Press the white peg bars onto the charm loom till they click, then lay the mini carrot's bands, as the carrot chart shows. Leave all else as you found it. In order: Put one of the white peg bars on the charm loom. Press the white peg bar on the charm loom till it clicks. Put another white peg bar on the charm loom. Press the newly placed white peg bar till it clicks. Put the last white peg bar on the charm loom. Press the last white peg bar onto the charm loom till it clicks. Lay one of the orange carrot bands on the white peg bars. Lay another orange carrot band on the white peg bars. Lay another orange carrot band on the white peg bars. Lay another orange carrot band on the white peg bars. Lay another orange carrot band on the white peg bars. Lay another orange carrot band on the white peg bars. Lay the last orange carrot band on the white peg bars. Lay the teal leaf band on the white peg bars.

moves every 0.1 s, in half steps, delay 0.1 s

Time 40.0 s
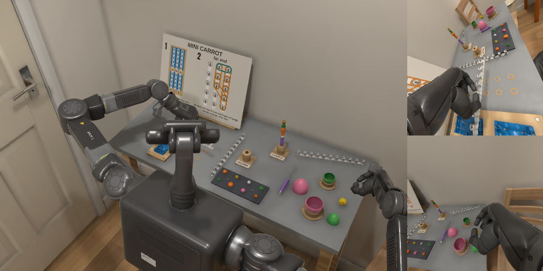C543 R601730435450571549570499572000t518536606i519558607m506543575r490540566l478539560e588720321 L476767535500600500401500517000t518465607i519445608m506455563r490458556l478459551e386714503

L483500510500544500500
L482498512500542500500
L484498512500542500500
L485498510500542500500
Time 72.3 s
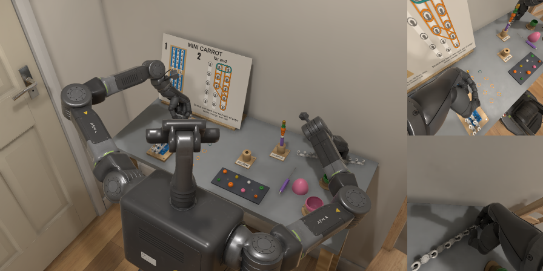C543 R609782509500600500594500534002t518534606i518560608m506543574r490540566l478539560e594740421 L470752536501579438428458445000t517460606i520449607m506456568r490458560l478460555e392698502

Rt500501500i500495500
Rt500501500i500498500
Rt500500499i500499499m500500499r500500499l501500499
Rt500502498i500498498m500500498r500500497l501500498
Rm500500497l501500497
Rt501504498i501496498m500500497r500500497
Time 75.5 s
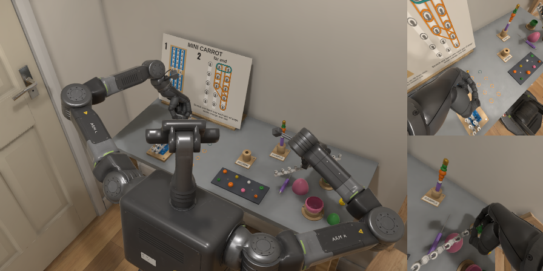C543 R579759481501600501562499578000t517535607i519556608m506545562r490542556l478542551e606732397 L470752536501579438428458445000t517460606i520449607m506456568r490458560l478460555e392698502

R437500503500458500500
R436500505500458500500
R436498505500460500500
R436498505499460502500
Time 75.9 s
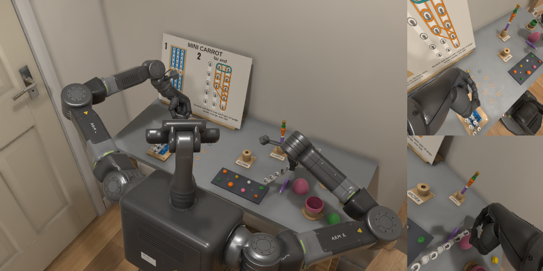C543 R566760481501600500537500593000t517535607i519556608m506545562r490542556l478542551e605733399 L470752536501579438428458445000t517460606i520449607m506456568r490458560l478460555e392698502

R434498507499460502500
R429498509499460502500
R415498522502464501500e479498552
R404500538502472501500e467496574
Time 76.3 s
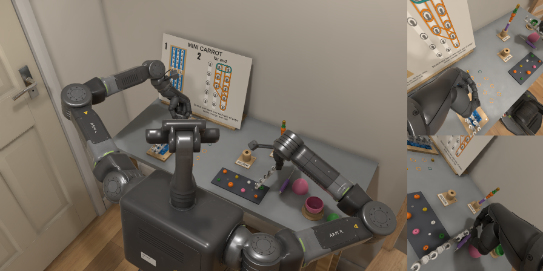C543 R553759483500600500510500599000t517535607i519556608m506545562r490542556l478542551e603734405 L470752536501579438428458445000t517460606i520449607m506456568r490458560l478460555e392698502

R397498550502484501500t501507496i501493496r500501500e452494592
R399498557500492500500t501505497i501495497e442494598
R405498559t501504498i501496498m500500501e435492594
R412500555m500500502r500500501l500499501e433492583
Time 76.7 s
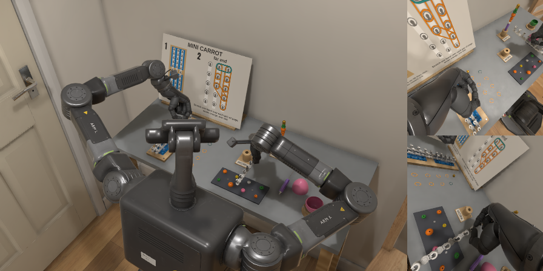C543 R533759493500600500496500600000t517535607i519556608m506545562r490543556l478542551e595733422 L470752536501579438428458445000t517460606i520449607m506456568r490458560l478460555e392698502

R427496546
R445496534t501505497i501495497 L501496496
R470496517t501506497i501494497m500500499r500500499
R489498503l501501499
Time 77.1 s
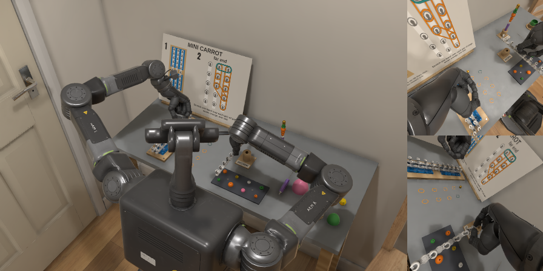C543 R518760503500600500496501600000t518535607i519556608m506545564r490543557l478541552e583731436 L470752536501579438428458445000t517460606i520449607m506456568r490458560l478460555e392698502

R501498498
Rt500507497r500501499
hold
hold
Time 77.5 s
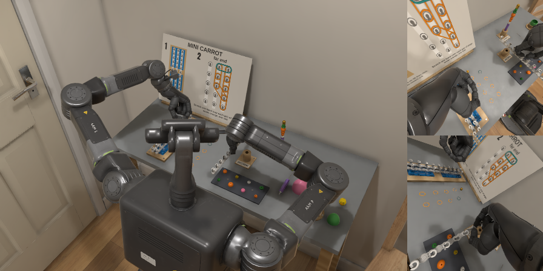C543 R516760504500600500496500600000t518535607i519556608m506545563r490543556l478542551e582731437 L470752536501579438428458445000t517460606i520449607m506456568r490458560l478460555e392698502

B500502500
B500510500
B500521501
B500532502
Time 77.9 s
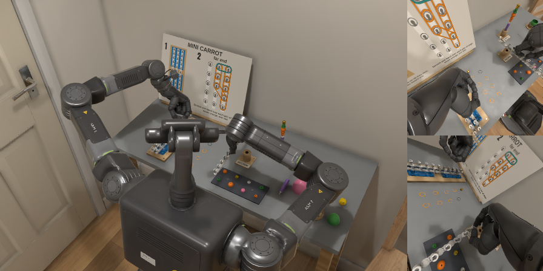C543 R516760504500600500496500600000t517535607i519556609m506545563r490543556l478542551e580732437 L470752536500579438428458445000t517460606i520449607m506456568r490458560l478460555e391698503

B500541502
B500549502
B500555502
B500559503
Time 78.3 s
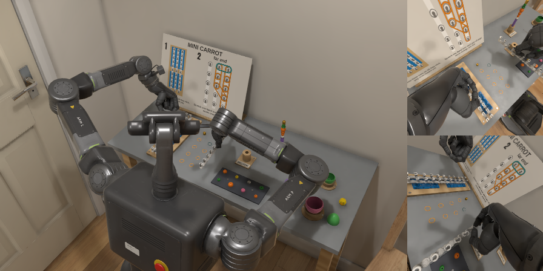C543 R501760513500600500496500600000t517535607i519556609m506545563r490543556l478542551e567732447 L455752545501579438428458445000t517460606i520449607m506456568r490458560l478460555e377698512

B500561503
B500560503
B500557502
B500553502
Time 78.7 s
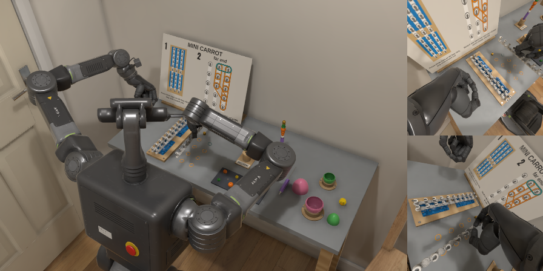C543 R479760528500600500495500600000t517535607i519556609m506545563r490543556l478542551e546732461 L433752559502579438428458444000t517460606i520449607m506456568r490458560l478460555e356698525

B500546502
B500537502
B500527501
B500515501
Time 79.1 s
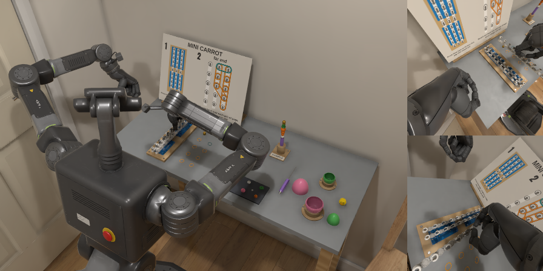C543 R462760539500600500494500600000t517535607i519556609m506545563r490543556l478542551e530732472 L416752570502579438429458444000t517460606i520449607m506456568r490458560l478460555e339698535

hold
hold
hold
hold
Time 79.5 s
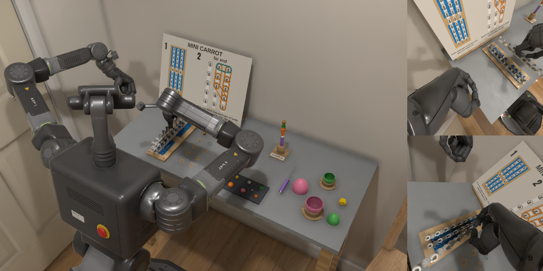C543 R460760540500600500494500600000t517535607i519556609m506545563r490543556l478542551e527732475 L413752571502579438429458444000t517460606i520449607m506456568r490458560l478460555e336698537

hold
hold
hold
hold
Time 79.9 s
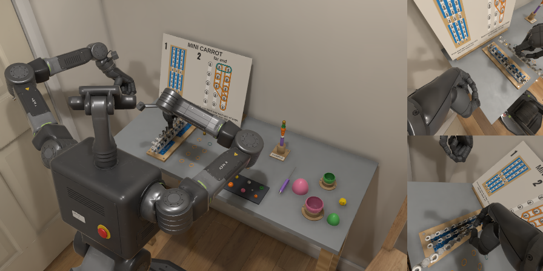C543 R459760541500600500494500600000t517535607i519556609m506545563r490543556l478542551e526732475 L412752572502579438429458444000t517460606i520449607m506456568r490458560l478460555e336698537

hold
hold
hold
R509512505500504500500
R519526514500506500500
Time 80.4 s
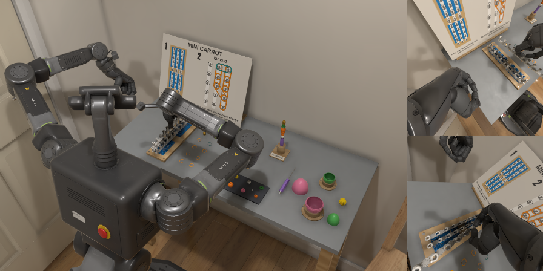C543 R459760541500600500494500600000t517535607i519556609m506545563r490543556l478542551e526732475 L413752572502579438429458444000t517460606i520449607m506456568r490458560l478460555e336698537

R528538518500508500500
R526538518501508498500
R520534512502508499500
R509530507
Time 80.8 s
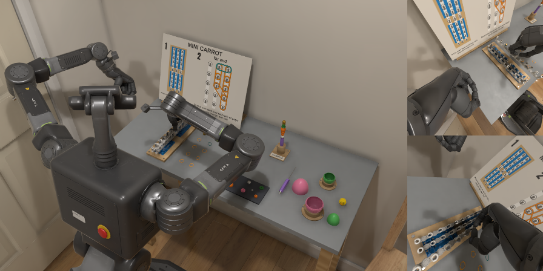C543 R464766544501600500499500600000t517535607i519556609m506545563r490543556l478542551e527735474 L413752572502579438429458444000t517460606i520449607m506456568r490458560l478460555e336698537

R504528501
R502526499500500500500
R501522498
R501518498
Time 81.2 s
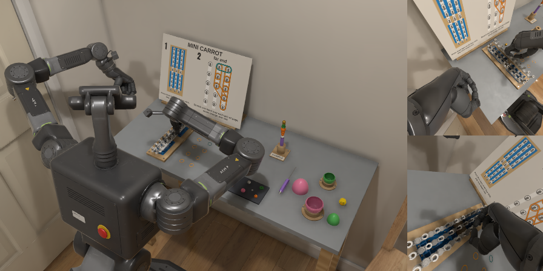C543 R465773545501600500501500600000t517535607i519556609m506545563r490543556l478542551e527739473 L413752572502579438429458444000t517460606i520449607m506456568r490458560l478460555e336698537

hold
R501502496
Rt502506497i501494496
hold
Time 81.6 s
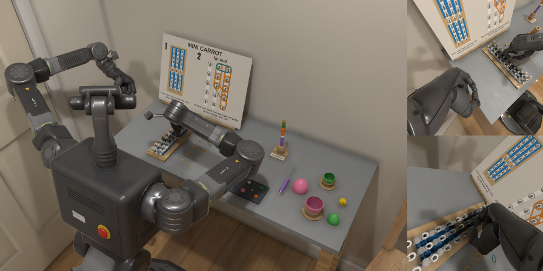C543 R465775545501600500501500600000t517535607i519556609m506545563r490543556l478542551e527741473 L413752572502579438429458444000t517460606i520449607m506456568r490458560l478460555e336698537

hold
R499500498t501505497i501495497
R499502498499502502500t501504498i501496498m500500501r500500501
R499504498r500499501l500499501
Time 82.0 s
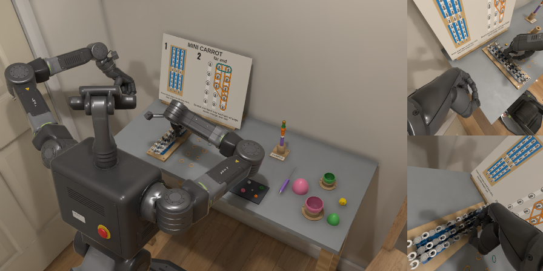C543 R465775545501600500501500600000t518535607i519555608m506545563r490543556l478542551e527741473 L413752572502579438429458444000t517460606i520449607m506456568r490458560l478460555e336698537

R501504498m500500502
Rr500499501l500499501
hold
Rt501505497i501495497
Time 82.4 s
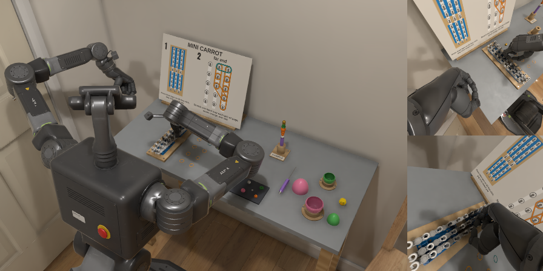C543 R465776545500600500502500600000t518535607i519556608m506545565r490542557l478541552e527741473 L413752572502579438429458444000t517460606i520449607m506456568r490458560l478460555e336698537

Rt501506497i501494497m500500499r500501499
R501502496t501507497i501494496l500501499
Rt501508496i501493496m500500498
Rt501509496i501492495
R502502499
hold
